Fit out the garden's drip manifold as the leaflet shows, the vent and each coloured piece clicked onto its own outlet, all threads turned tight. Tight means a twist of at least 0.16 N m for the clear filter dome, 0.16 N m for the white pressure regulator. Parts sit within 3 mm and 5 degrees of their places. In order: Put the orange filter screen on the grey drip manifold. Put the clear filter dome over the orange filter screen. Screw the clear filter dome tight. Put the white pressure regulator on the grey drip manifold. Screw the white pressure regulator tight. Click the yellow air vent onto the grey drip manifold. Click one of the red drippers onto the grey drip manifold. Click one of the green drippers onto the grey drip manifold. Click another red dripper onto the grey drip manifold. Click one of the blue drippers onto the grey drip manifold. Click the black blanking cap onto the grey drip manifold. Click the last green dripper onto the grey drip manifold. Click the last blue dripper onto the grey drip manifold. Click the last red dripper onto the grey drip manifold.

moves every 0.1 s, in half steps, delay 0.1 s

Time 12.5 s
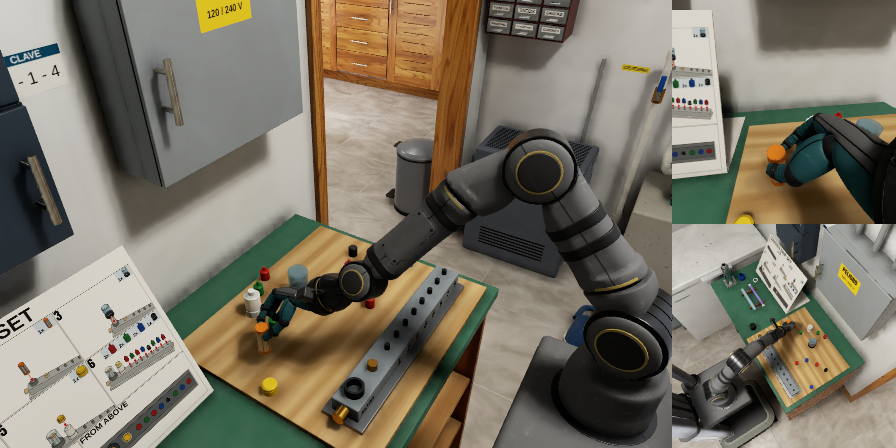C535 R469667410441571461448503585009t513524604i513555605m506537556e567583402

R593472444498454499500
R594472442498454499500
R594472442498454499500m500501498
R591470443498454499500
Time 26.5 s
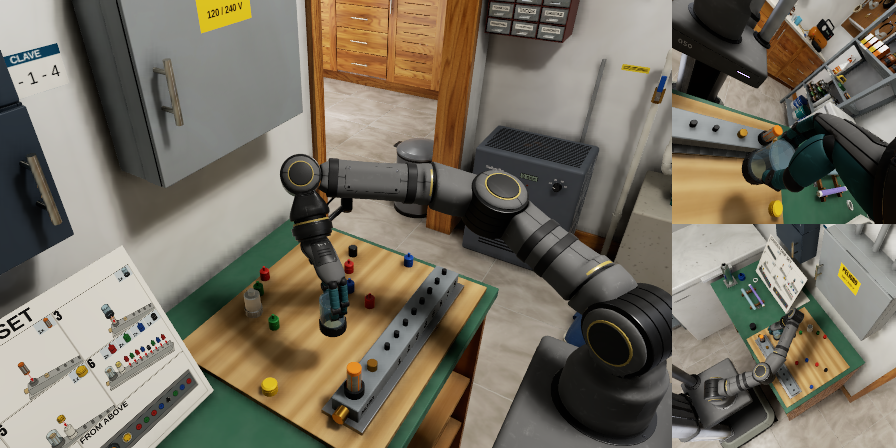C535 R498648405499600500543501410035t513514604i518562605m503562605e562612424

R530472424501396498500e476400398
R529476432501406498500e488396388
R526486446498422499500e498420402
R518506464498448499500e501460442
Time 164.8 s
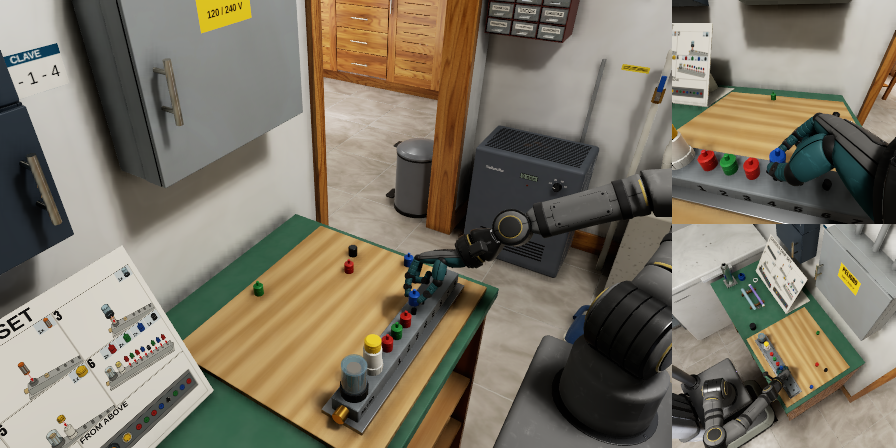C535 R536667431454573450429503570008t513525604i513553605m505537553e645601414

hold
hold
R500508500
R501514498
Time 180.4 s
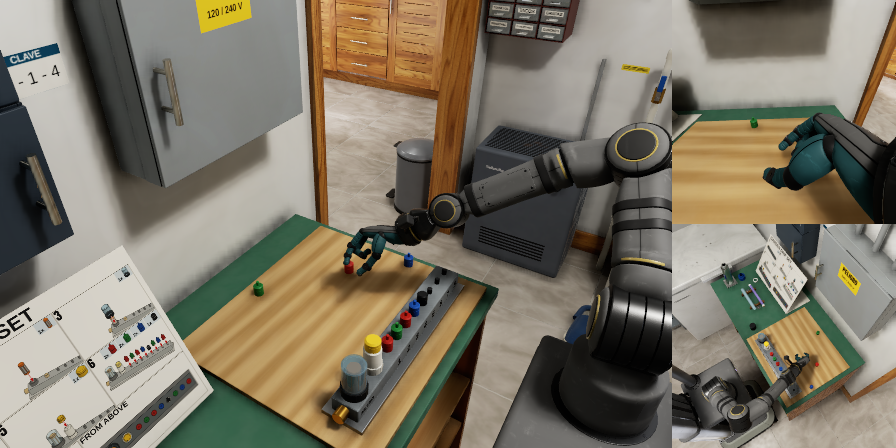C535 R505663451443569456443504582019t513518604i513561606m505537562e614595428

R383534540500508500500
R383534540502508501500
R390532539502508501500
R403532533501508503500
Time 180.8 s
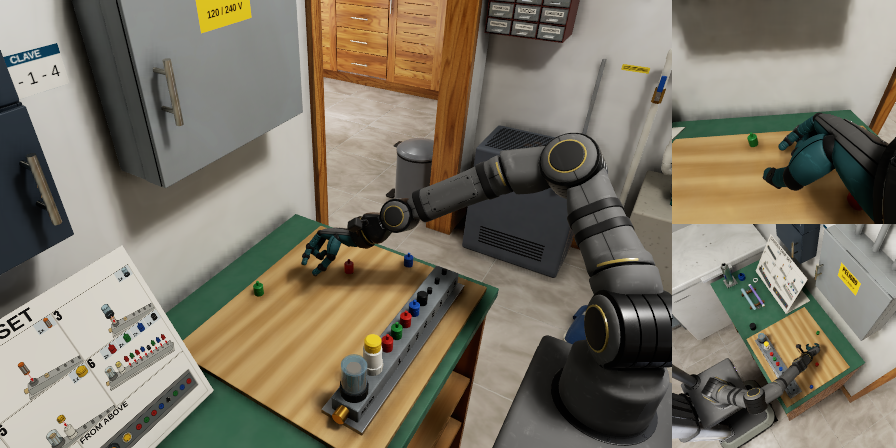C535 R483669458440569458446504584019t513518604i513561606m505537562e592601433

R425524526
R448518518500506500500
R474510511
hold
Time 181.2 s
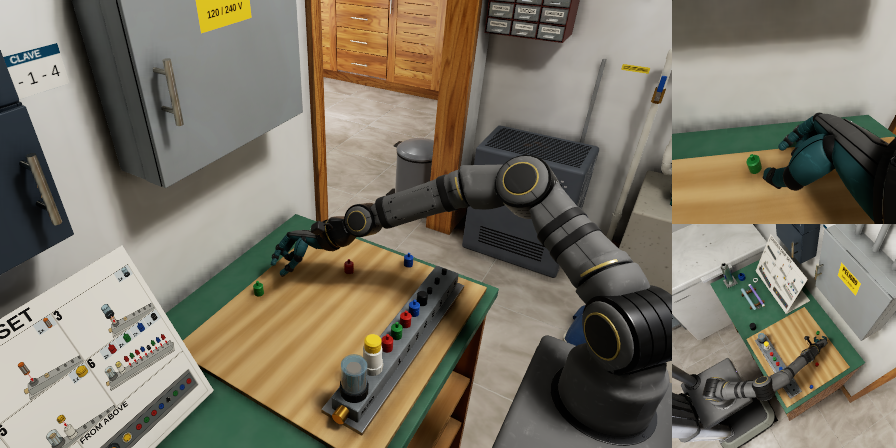C535 R467674463438568460449504586019t513518604i513561606m505537562e577610433

hold
R502502501502500501500
hold
hold
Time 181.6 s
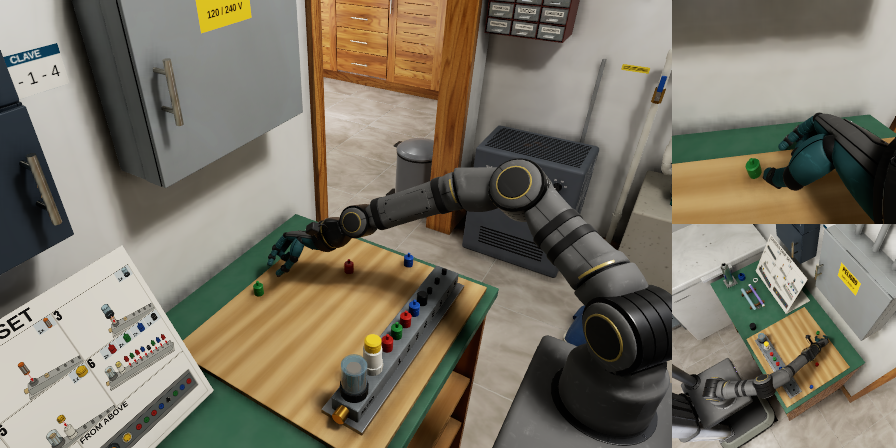C535 R466674464438568461450504586019t513518604i513561606m505537562e576611432

R491494494
R483492489
R471508480
R466528478
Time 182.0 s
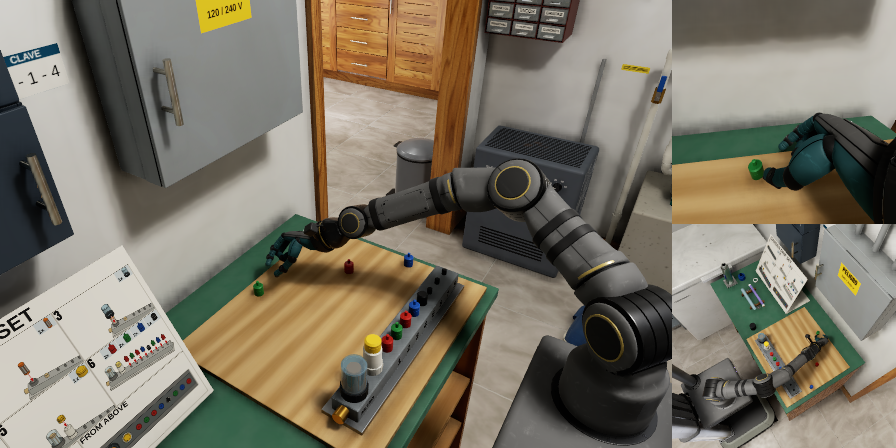C535 R465674463438568461449503586019t513518604i513561606m505537562e575610431

R468538479
R476534484
R485528490
R488524493
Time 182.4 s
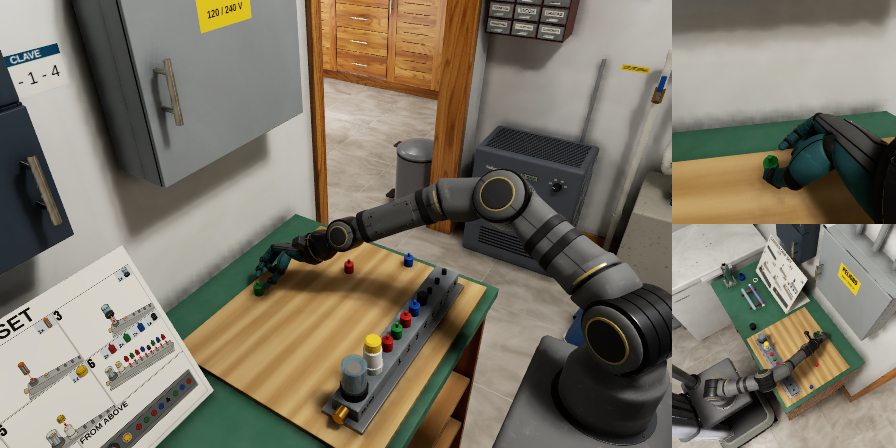C535 R459679459438568461449503586019t513518604i513561606m505537562e569614430

R493516495
hold
hold
hold
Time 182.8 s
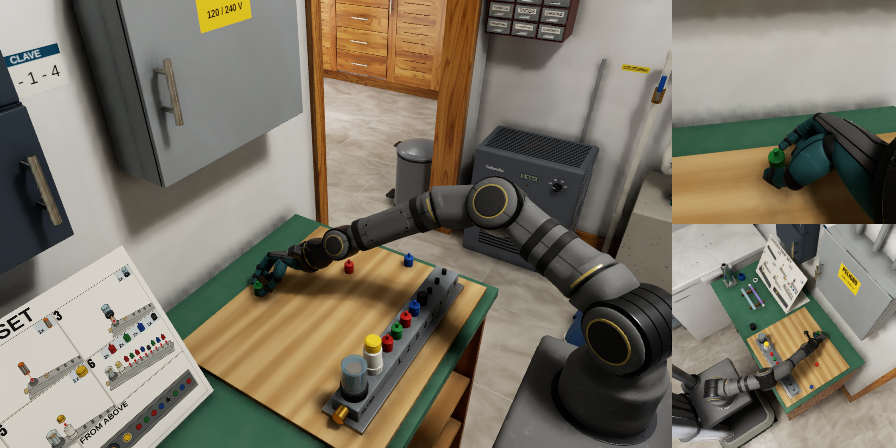C535 R457683458438568461449503586019t513518604i513561606m505537562e567616429

hold
hold
hold
R502498501
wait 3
Rt500504500i500494499
hold
Rt500504500i500494500
Rt500504500i500496500
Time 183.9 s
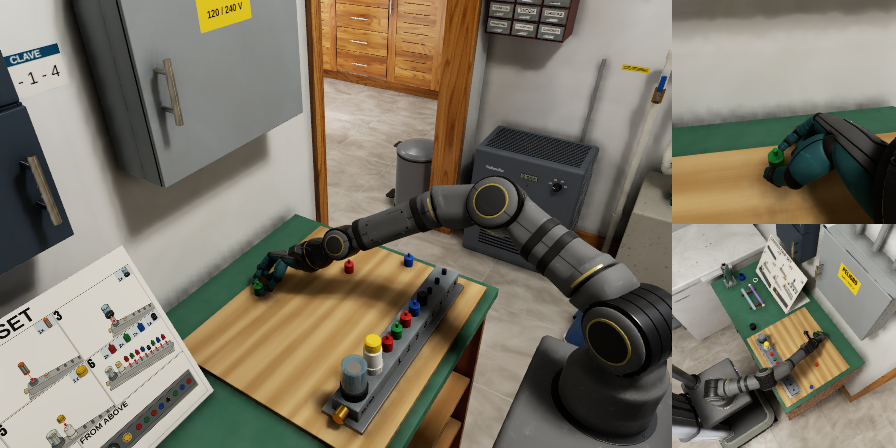C535 R458683458438568461450503586014t513520604i513557605m505537562e567616429

Rt500504500i500496500
Ri500495500
Rt499500500i500499500
Rt500504499i501495499m500500499
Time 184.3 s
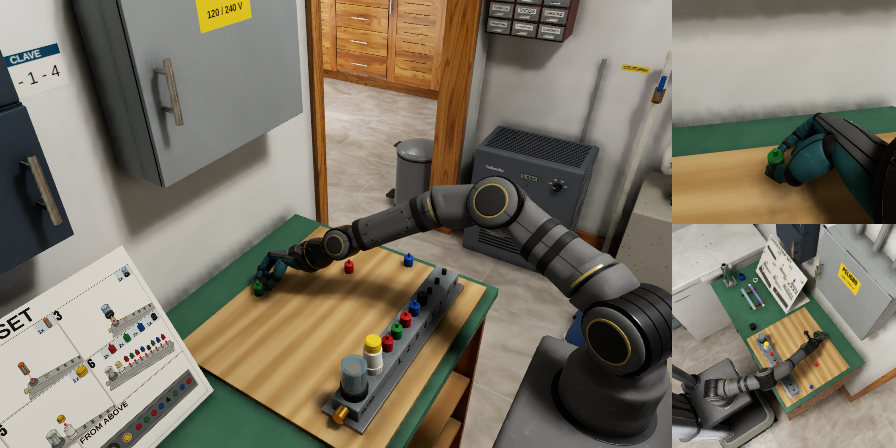C535 R458683458438568461450503586010t513523605i513554606m505537562e567616429

Rt500509497i501491496m500500497
Rt501512497i502489496
R504490501m500500497
R508472501t501512497i502489497m500500497
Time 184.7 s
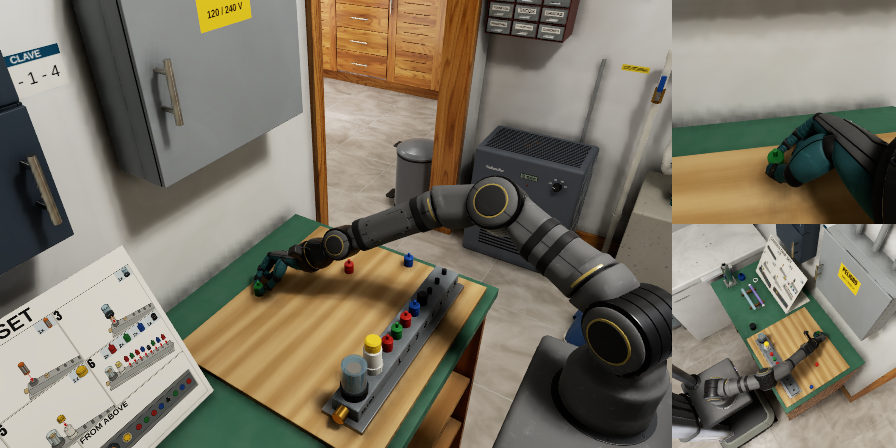C535 R458683458438568461450503586008t513524604i513552605m505537560e567616429

R529460496
R559460491m500500497
R589468488
R607474484
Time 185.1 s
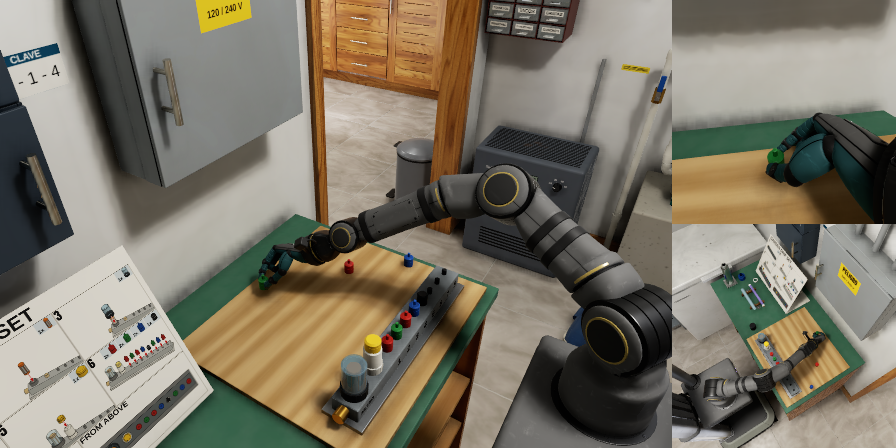C535 R463677457438568461450503586008t513524604i514552605m505537557e572609429

R616482483498500499500m500500498
R619484482498502499500
R619484482
R619484482m500501498
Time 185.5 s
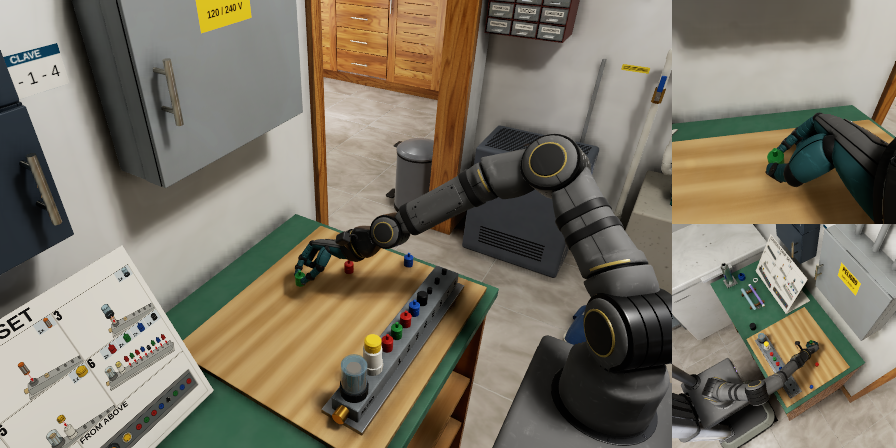C535 R483673455437568462451503587008t513524604i514552605m505537554e589598430

R620484485
R618482484500500500500
R618482484
R619484482
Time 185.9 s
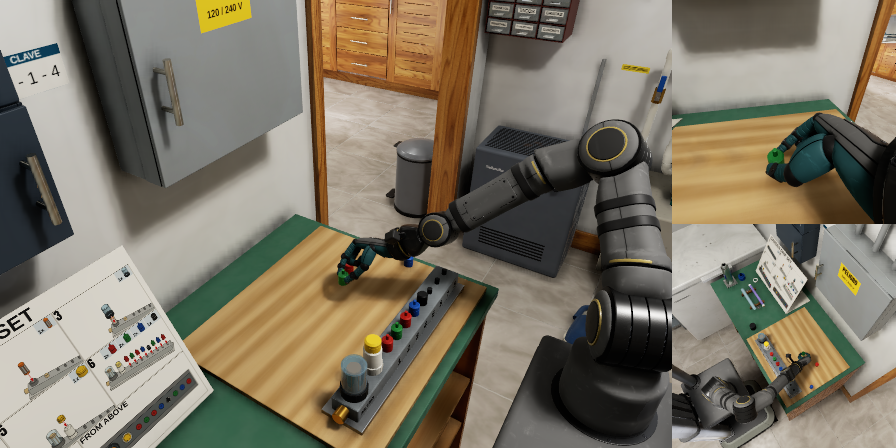C535 R506670451437568463452503588009t513524604i514552605m505538553e609593427

R618484484
R618484484
R614484484498500499500
R607484486
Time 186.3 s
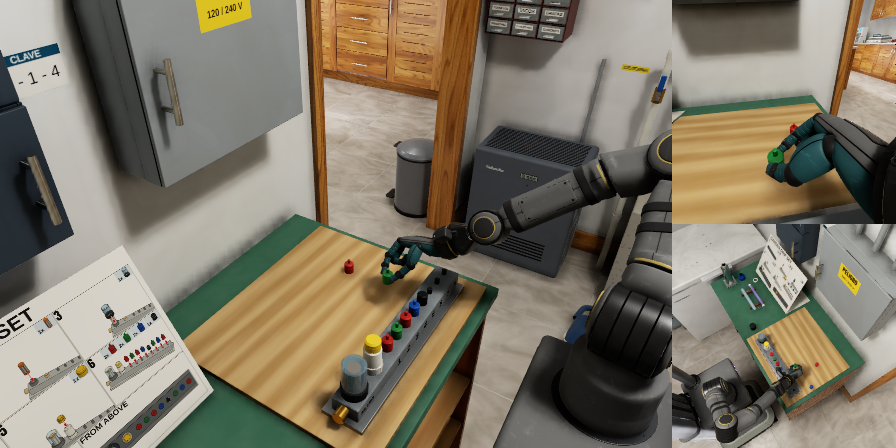C535 R528667448437568463452503588009t513524604i514552605m505538553e632594419

R586492489500500500500e595548434
R559504493t502512497
R531512497
hold
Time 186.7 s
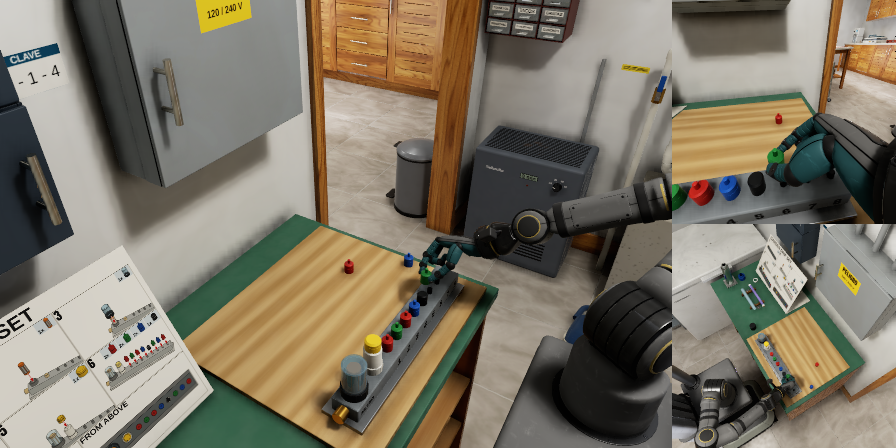C535 R545666445437568464453503588009t513524604i514552605m505538553e650601407

R502504501
hold
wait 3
R497502501
hold
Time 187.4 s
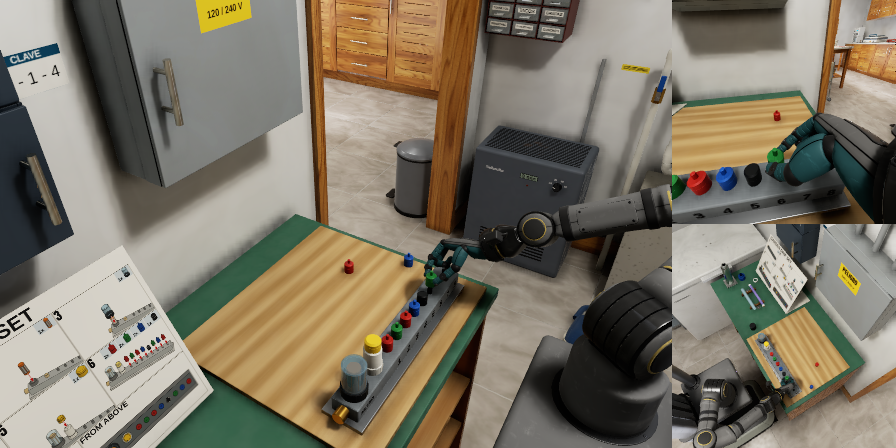C535 R546667445437568463452503588008t514524604i514553605m505538553e652603406

hold
hold
R499506502
R500512504
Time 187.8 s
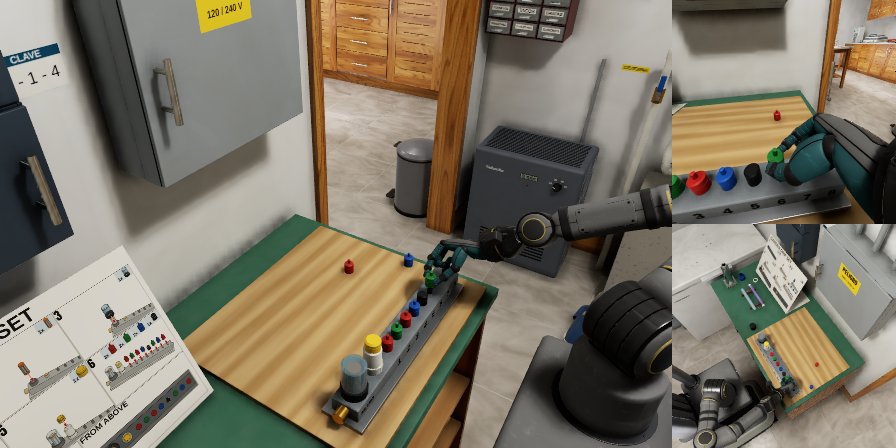C535 R546667445437568463452503588008t514524604i514553605m505538553e652603406

R499516504
R499514502
R498514499
R500512500
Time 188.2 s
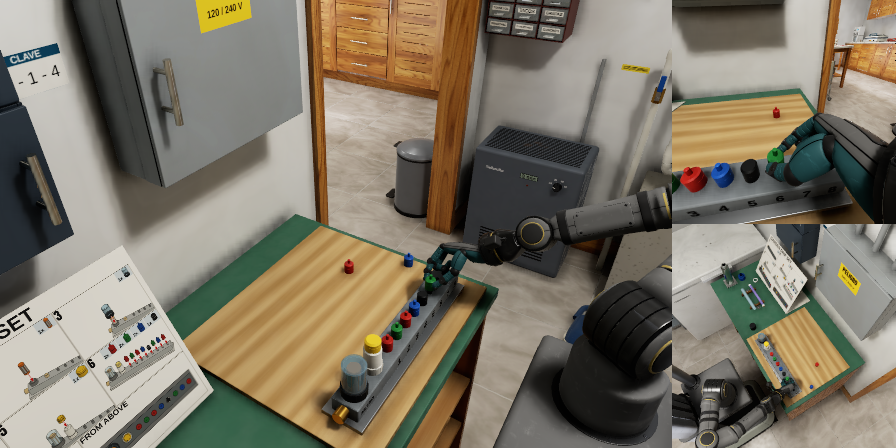C535 R546670446437568463452503588008t514524604i514553605m505538553e651604407

hold
R499504502
hold
hold
hold
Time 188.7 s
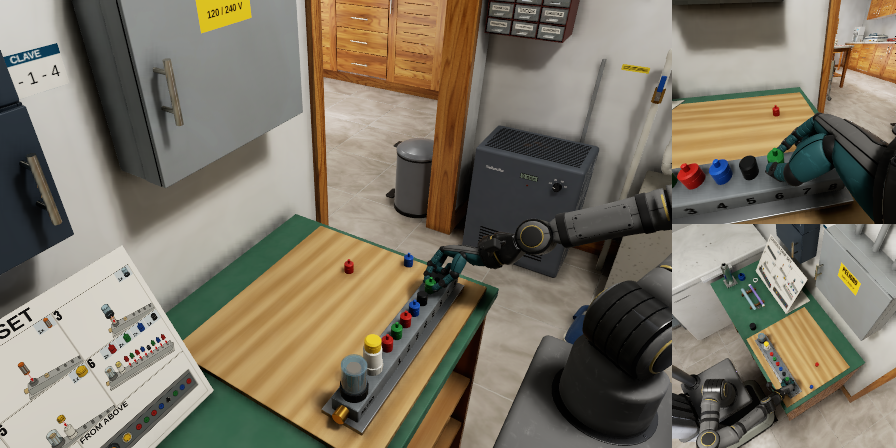C535 R546671446437568463452503588008t514524604i514553605m505538553e651604408

R498506499t503520493i503480492m500500501
R498512499t504531486i505470485
R497516501t504533483i505468482
R499516502t504534483
R499520502i506468482m500500499
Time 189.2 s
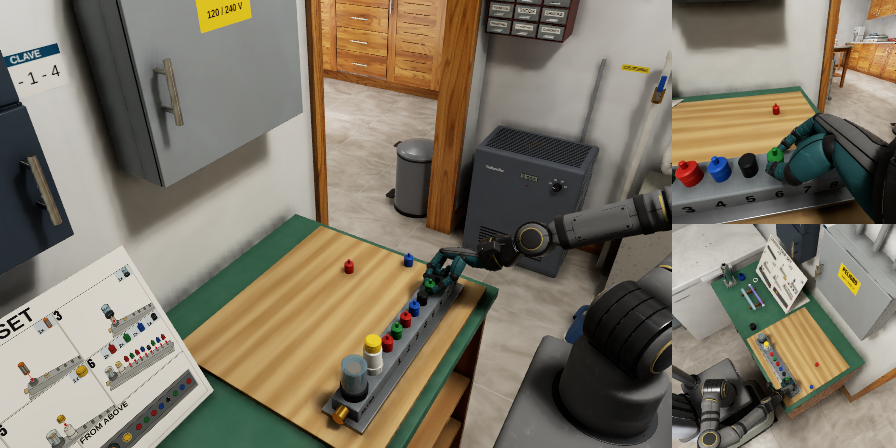C535 R546673446437568463452503588007t515525604i514552605m505538553e651605409

R498522499
R498520499i506468482
R496514499
R494506500
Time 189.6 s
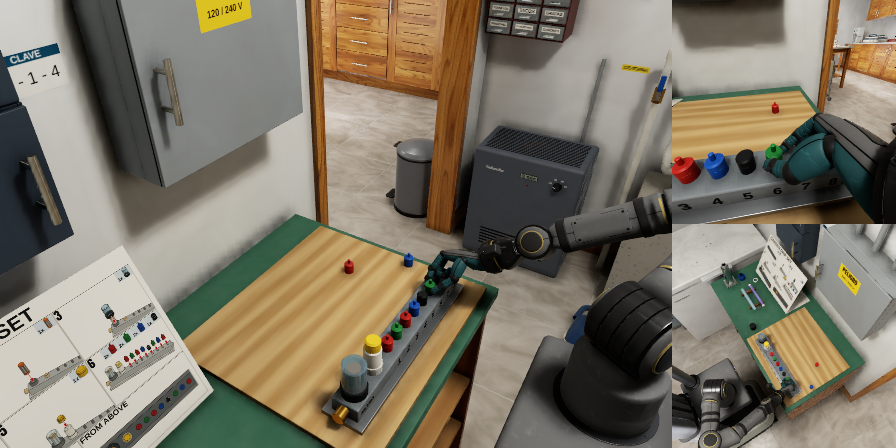C535 R547674446436568464452502588006t519526604i513551605m505538552e651606410

R494498498
R494490498
R496486499
hold
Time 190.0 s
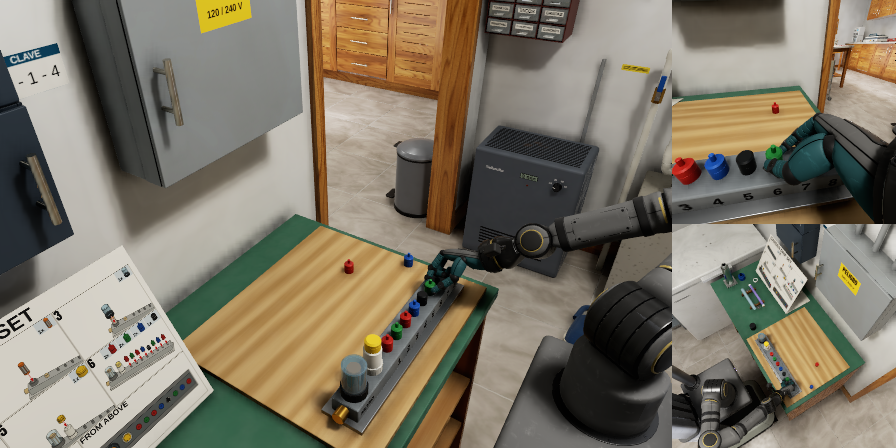C535 R547674446437568463452503588007t517525604i513551605m505538552e651605409

R496488500
hold
hold
hold
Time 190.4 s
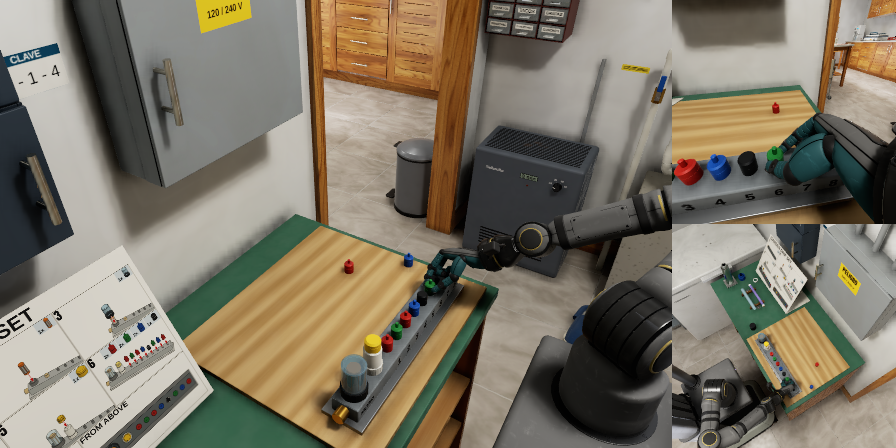C535 R547673446437569463452504588007t515526604i513552605m505538552e651604409

R497492501t501518494i503482493
Rt501500500i500499500
R497494501t501499500i500501500
Rt501499500i500501500
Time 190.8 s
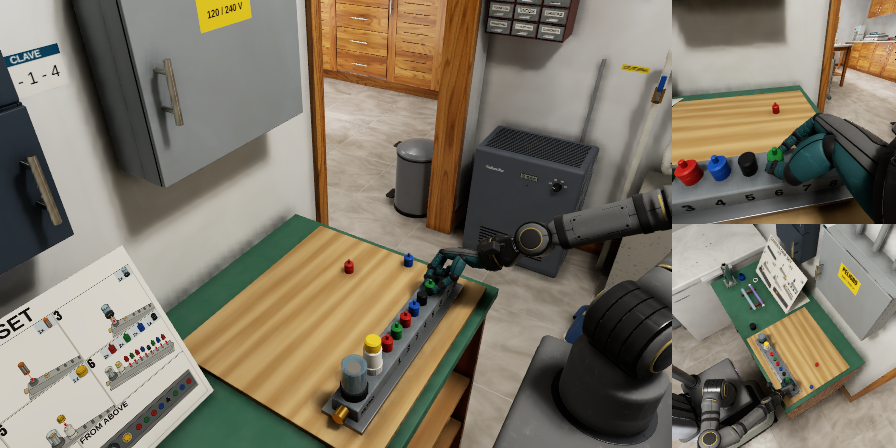C535 R546673446437569463452504588008t515525604i513553606m505538552e651604409

Rt501499499i500502499
Rt501498499
Rt499493500i500507500m500499504
hold
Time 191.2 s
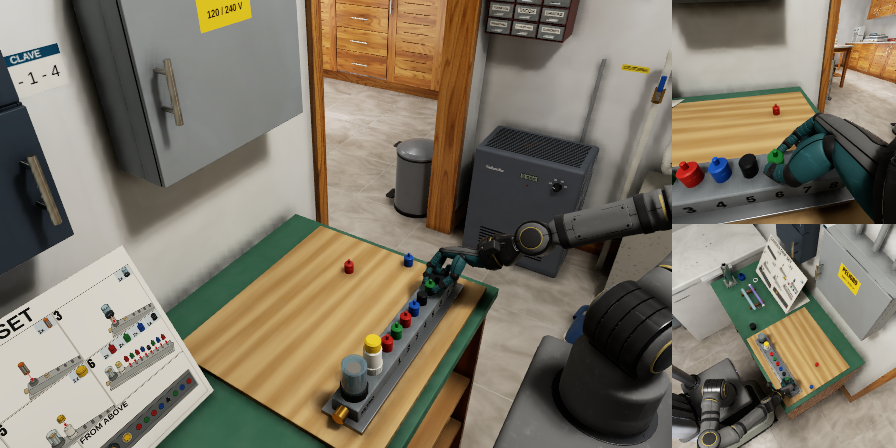C535 R546672446437568463452503588012t515522604i513555605m505538552e651604409

Rt498496500i500505500m500499507
R499494502t498499500m500499506
R500476504500502500500m500500505
R502462518500506500500m500500502
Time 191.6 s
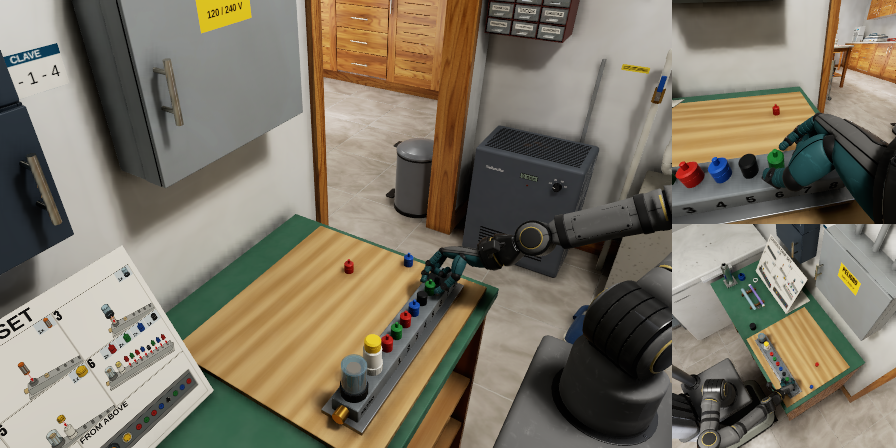C535 R546672446437568463452503588019t513517604i513561605m505536559e651604409

R506464550501512496500m500500502
R508482585502520494500
R510508607503526493500m500500501
R511526614503528493500
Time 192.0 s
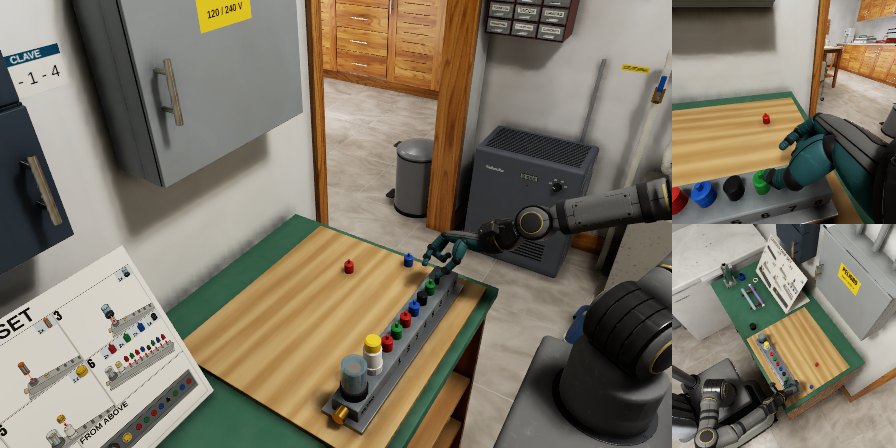C535 R547666454436570468459503591019t513517604i513561605m505536562e649600408

R512534612503528493500
R512532601502526494500
R510526579502522494500
R507518554502514494500
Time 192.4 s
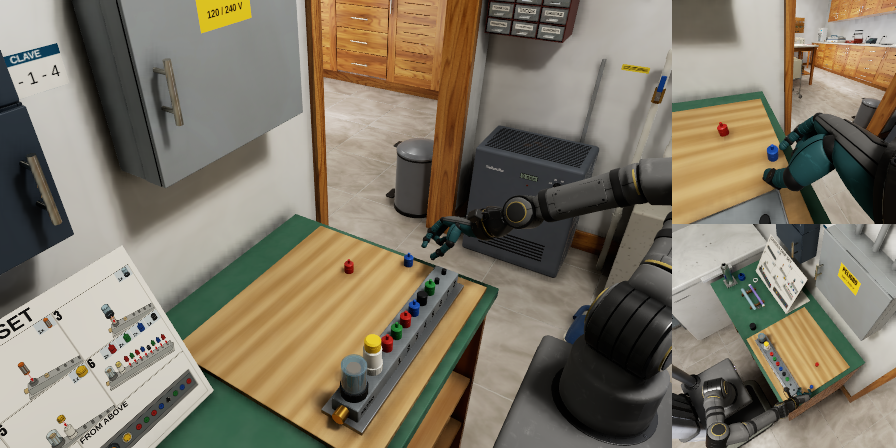C535 R550672475434573480475504597019t513517604i513561605m505536562e640597416

R504510529501508496500
hold
hold
hold
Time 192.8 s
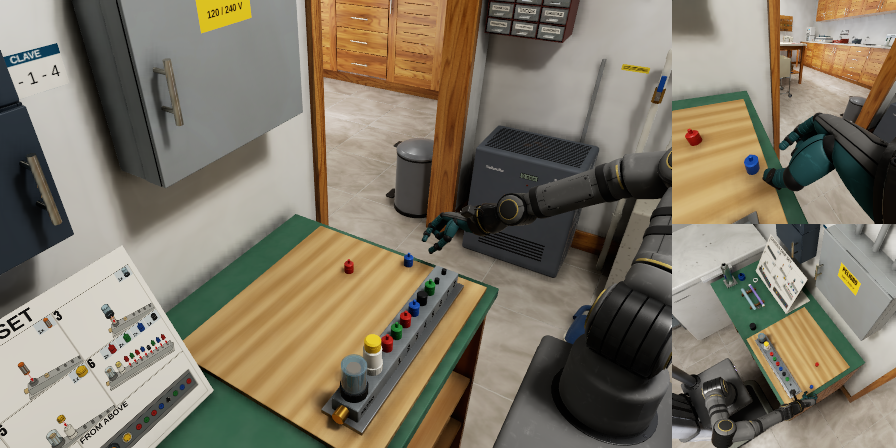C535 R551674482435574485481504598019t513517604i513561605m505536562e635597419

hold
hold
R486506497
R472512495
R460520493
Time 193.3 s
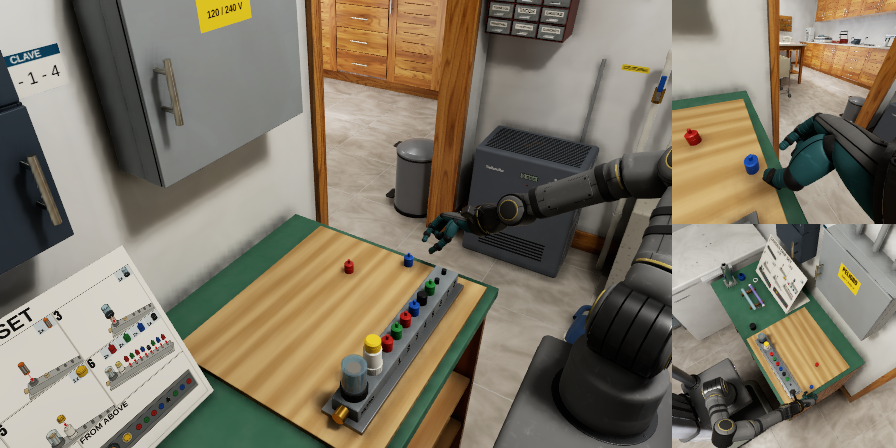C535 R550675482435574485481504598019t513517604i513561605m505536562e634596419

R457524494
R464524492
R474522494
R482522497
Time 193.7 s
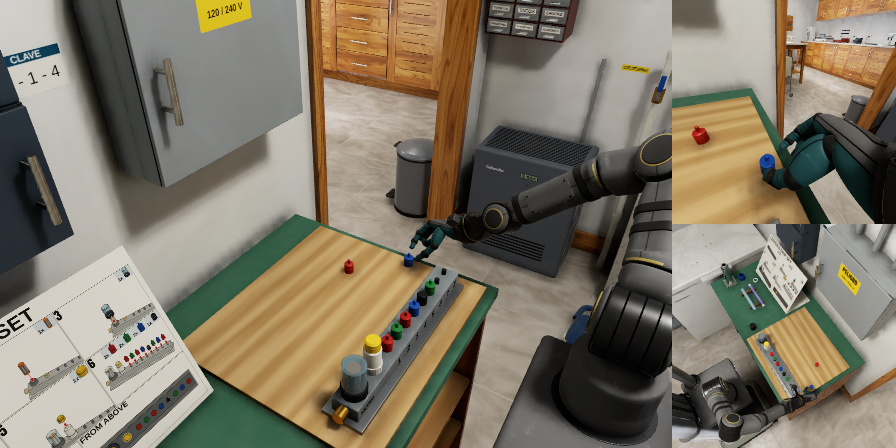C535 R543679481435574485481504598019t513517604i513561605m505536562e627595424

R486522499
hold
R496506499
hold
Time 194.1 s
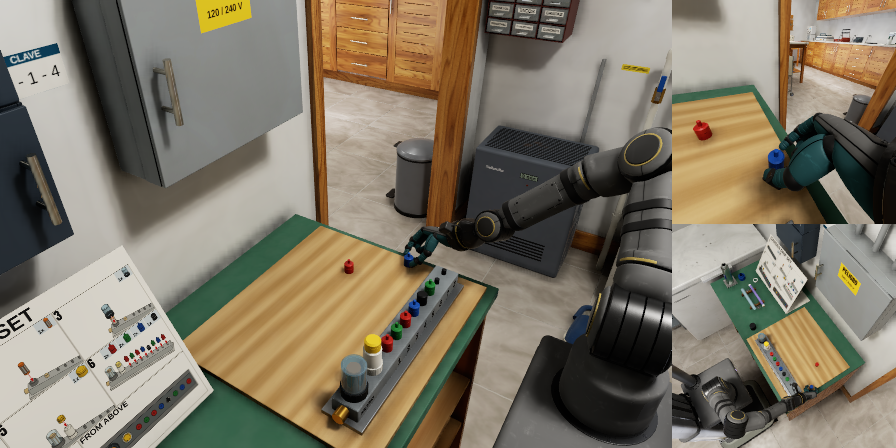C535 R540683480435574485481504598019t513517604i513561605m505536562e623596426

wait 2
Rt500502500i500498500
Rt500505500i500496500
Ri500496500
Rt500504500i500496500
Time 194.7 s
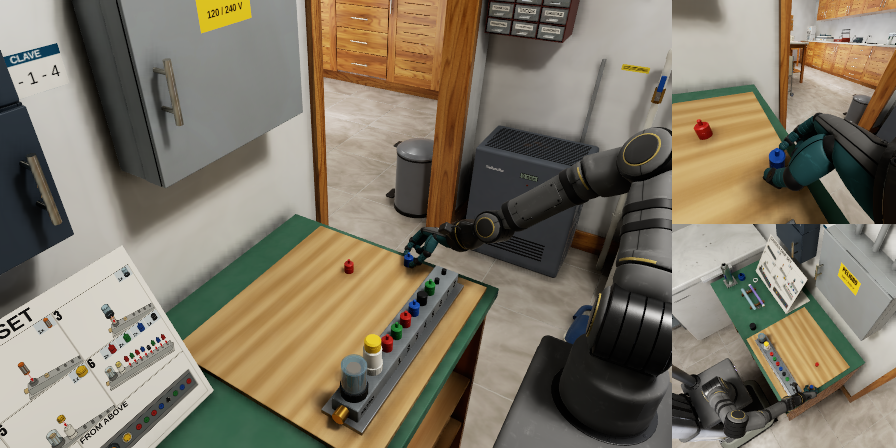C535 R540683480435574485481504598017t513518604i513560605m505536562e623596426

Rt500504500i500496500
Ri500496500
Rt500504500i500496500
Ri500495500
Rt500502499i500497499
